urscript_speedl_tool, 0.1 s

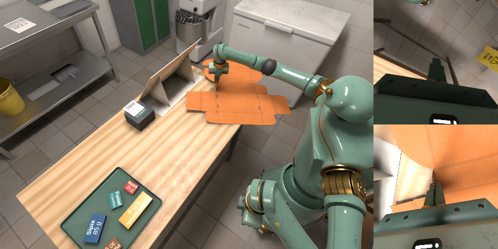R 182 846 943, 1 100 6, 100 0 -1, 2. L 199 738 161, -1 100 1, -29 1 -96, 0. Base. Camera 911, 0 81 59, 100 0 0

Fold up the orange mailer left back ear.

speedl(in_tool([0.017, -0.004, 0.066, 0.08, -0.21, -0.05]), a=5) # right
rq_move(255) # right
speedl(in_tool([0.000, 0.000, 0.000, 0.00, 0.00, 0.00]), a=5) # left
rq_move(255) # left
set_base([0.000, 0.000, 0.00])
